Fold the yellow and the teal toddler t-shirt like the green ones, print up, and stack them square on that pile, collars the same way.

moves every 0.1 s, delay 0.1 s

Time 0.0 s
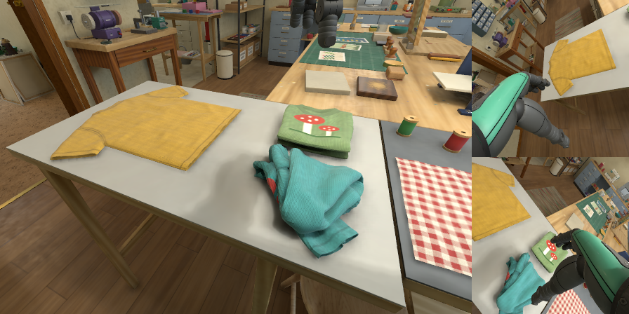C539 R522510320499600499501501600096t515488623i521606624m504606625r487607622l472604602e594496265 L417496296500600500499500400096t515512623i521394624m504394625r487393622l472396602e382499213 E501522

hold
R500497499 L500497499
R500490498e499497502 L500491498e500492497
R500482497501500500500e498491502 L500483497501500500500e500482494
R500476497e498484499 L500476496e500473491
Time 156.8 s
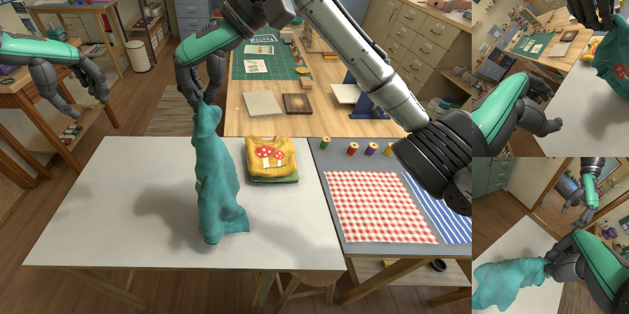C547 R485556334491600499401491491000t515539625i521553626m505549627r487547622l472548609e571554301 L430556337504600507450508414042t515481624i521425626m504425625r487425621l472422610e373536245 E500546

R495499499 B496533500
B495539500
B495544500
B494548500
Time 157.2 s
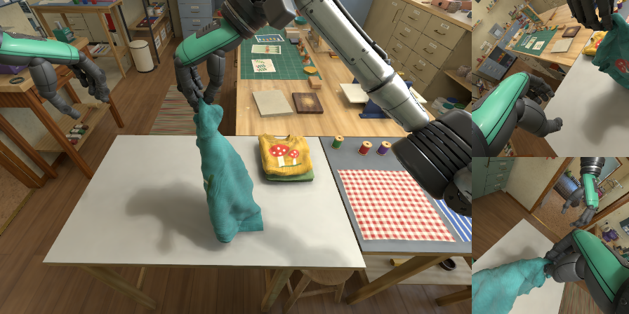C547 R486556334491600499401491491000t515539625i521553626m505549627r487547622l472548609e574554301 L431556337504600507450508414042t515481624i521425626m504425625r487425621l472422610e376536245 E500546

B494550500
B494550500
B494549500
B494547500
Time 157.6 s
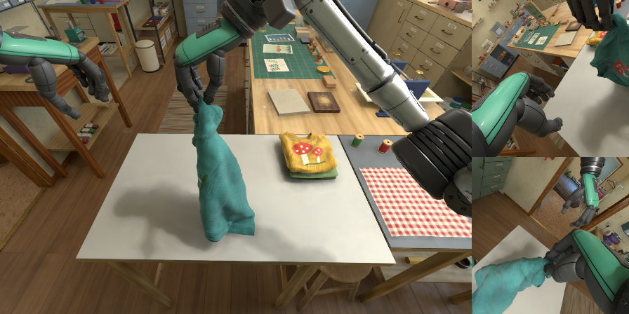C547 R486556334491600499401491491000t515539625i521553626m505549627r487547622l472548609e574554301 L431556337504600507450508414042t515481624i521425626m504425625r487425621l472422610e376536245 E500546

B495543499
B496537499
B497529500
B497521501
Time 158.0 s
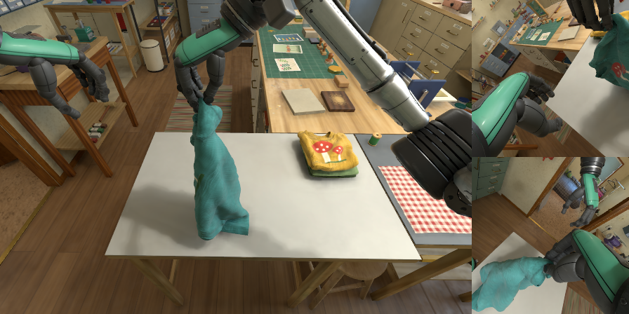C547 R486556334492600499401492491000t515539625i521553626m505549627r487547622l472548609e574554301 L431556337505600507450509414042t515481624i521425626m504425625r487425621l472422610e376536245 E500546

B498513500
hold
hold
hold
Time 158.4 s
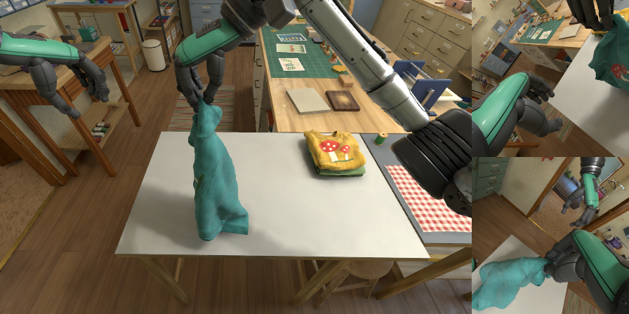C547 R486556334492600499401491491000t515539625i521553626m505549627r487547622l472548609e572554301 L431556337505600507450509414042t515481624i521425626m504425625r487425621l472422610e374536245 E500546

hold
hold
hold
hold
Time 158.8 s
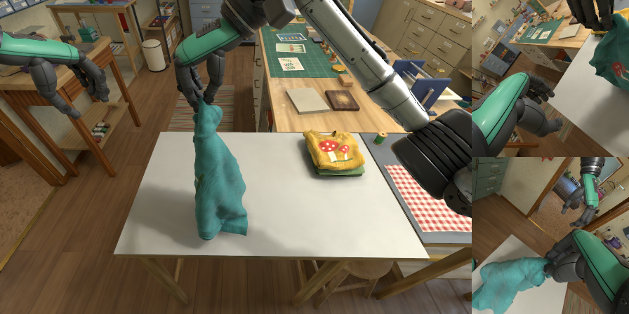C547 R486556334491600499401491491000t515539625i521553626m505549627r487547622l472548609e571554301 L430556337504600507450508414042t515481624i521425626m504425625r487425621l472422610e374536245 E500546

hold
hold
hold
hold
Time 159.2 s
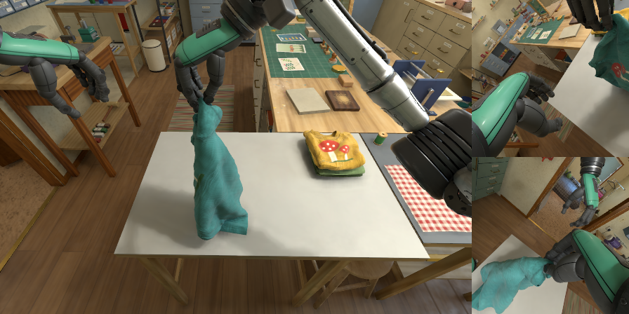C547 R486556334491600499401491491000t515539625i521553626m505549627r487547622l472548609e571554301 L431556337504600507450508414042t515481624i521425626m504425625r487425621l472422610e374536245 E500546

hold
hold
hold
hold
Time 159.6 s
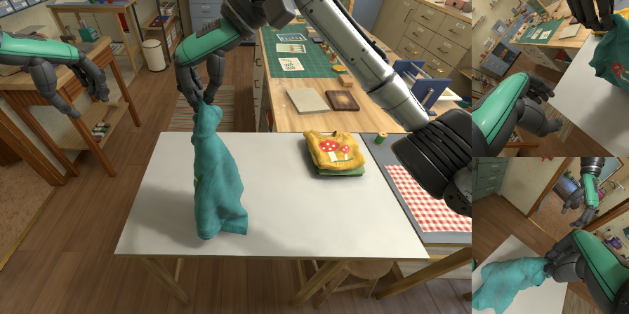C547 R486556334491600499401491491000t515539625i521553626m505549627r487547622l472548609e572554301 L431556337504600507450508414042t515481624i521425626m504425625r487425621l472422610e374536245 E500546

hold
hold
hold
hold
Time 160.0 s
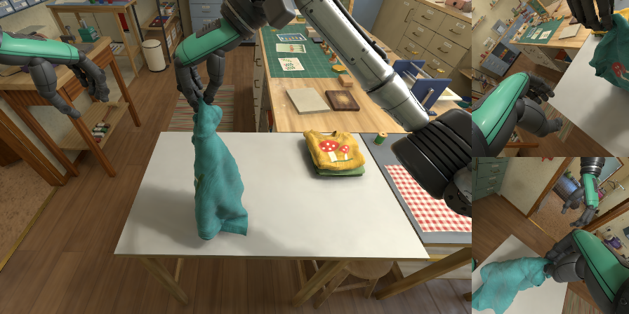C547 R486556334491600499401491491000t515539625i521553626m505549627r487547622l472548609e572554301 L430556337504600507450508414042t515481624i521425626m504425625r487425621l472422610e374536245 E500546

hold
hold
hold
hold
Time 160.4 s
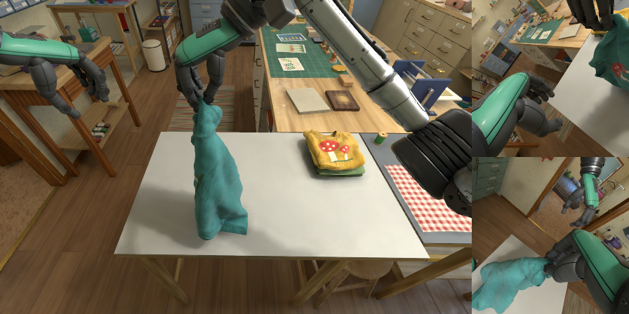C547 R486556334491600499401491491000t515539625i521553626m505549627r487547622l472548609e572554301 L431556337504600507450508414042t515481624i521425626m504425625r487425621l472422610e374536245 E500546

Le501506502
Le502510504
Le502513505
Le502511504
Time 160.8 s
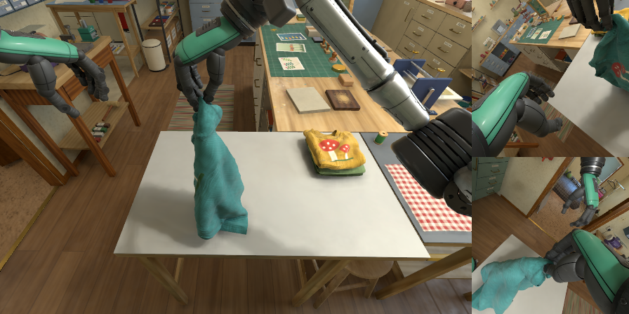C547 R486555334491600499401491491000t515539625i521553626m505549627r487547622l472548609e571554301 L431555337504600507450508414042t515481624i521425626m504425625r487425621l472422610e374538246 E500546

Le503516506
Le504520507
Lt500503500i500497500m500497500r500496500l500497500e505522508
R501497500500498499500 L500501500499499499500t500509500i500492500m500491500r500491500l501492500e505517507
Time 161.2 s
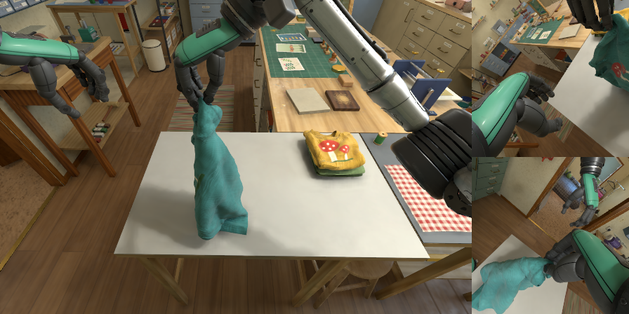C547 R486556334491600499401491491000t515539625i521553626m505549627r487547622l472548609e572554301 L430556337504600507450508414042t515481624i521425626m504425625r487425621l472422610e375544248 E500546

R502494500501496497500 L500504500498498497500i500492500e503512503
R502490499502494496500 L500506500497498495500r500494500l500495499
R502489499502493494500 L499509499496497494500l500498499
R503486499503492493500 L499510499496496492500
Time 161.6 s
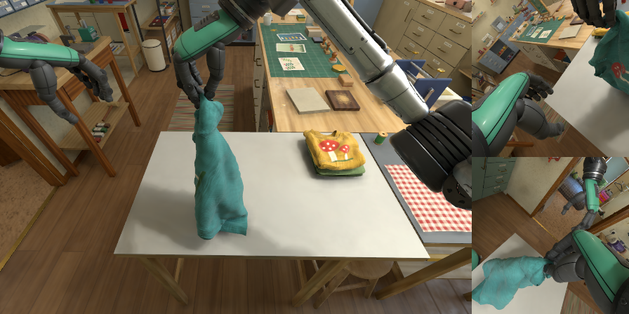C547 R487553334495600500401495484000t515539625i521553626m505549627r487547622l472548609e570551302 L431558336509599504453508412059t515490624i521416626m504416625r487416621l473414609e376549249 E500546

R504486499503491493500 L499512499495495492500l500499500
R504486499503490493500e494476504 L500512499494495491500
R505486499502490492500e497471503 L500511500494495491500
R505485499503490492500e496468503 L500511500495496491500
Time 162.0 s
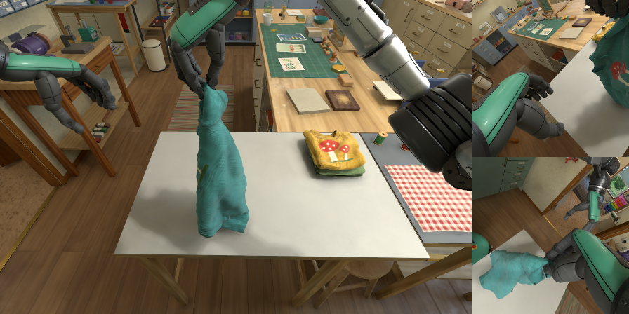C547 R489548334505600504404506471000t515539625i521553626m505549627r487547622l472548609e567543304 L431563336521598498460507409060t515490624i521416626m504416625r487415621l472413609e376550246 E500546

R504486499503490492500e496471501 L500512499495496492500e501507496
R504487499503490493500e495471501 L500512498495495492500
R504487499502490493500e496473499 L500511499494495491500
R505487499503490492500e494473498 L500511499494495491500
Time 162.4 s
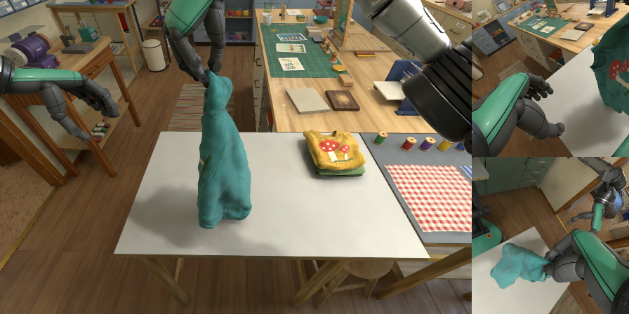C547 R491542334515598510411517459000t515539625i521553626m505549627r487547622l472548609e565531304 L431567335533594493467505406060t515490624i521416626m504416625r487415621l472413609e376552244 E500546

R504487499503490492500e493473497 L500510499495496491500
R505489499503491492500e493475497 L501512498495496492500
R504489499503490493500e493476496 L501511499495496491500
R505488499504490494500e496477495 L501510499496496491500
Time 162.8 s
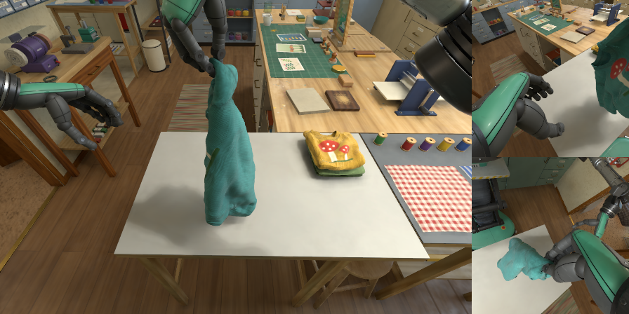C547 R493537334523596516419528448000t515540625i521553626m505549627r487547622l472548609e563521304 L432572335545589489473501404060t515490624i521416626m504416625r487415621l472413609e376555242 E500546

R505490499505490495500e499479494 L501512498497496491500
R506489499505490496500e500479494 L501510498498496491500
R506489499505489497500e502480493 L501510498499496490500
R506489499506489497500e503481493 L502510498499497490500
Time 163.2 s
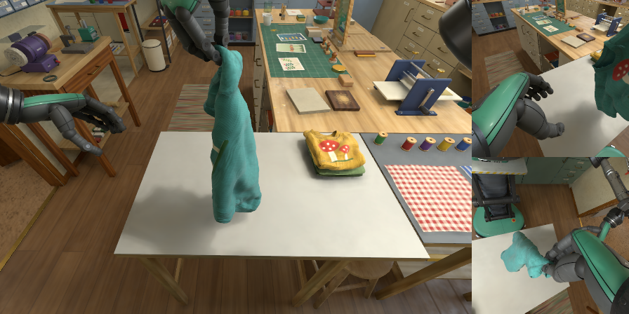C547 R495533334526593526430537439000t515540625i521553626m505549627r487547622l472548609e562511301 L433576334557581488478501402060t515490624i521416626m504416625r487415621l472413609e378560239 E500546

R506490499506489496500e502482493 L503511498499497490500
R505490499506489496500e501481492 L503510499499497491500
R505491499505489496500e501483492 L503511499499496491500
R506491498505490496500e502487493 L504511499498496490500
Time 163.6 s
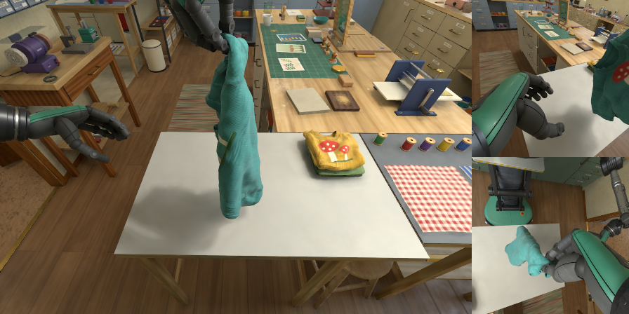C547 R497529334526589538442545432000t515540625i521553626m505549627r487547622l472548609e563504298 L434581334568573490483502401060t515490624i521416626m504416625r487415621l472413609e380567235 E500546

R506490498506490496500e502490495 L504510498498496490500
R506491499506489496500e504489493 L504510498499497491500
R506491499506489496500e504486492 L504510499499497491500
R506491499505490497500e504489493 L505511499499497490500
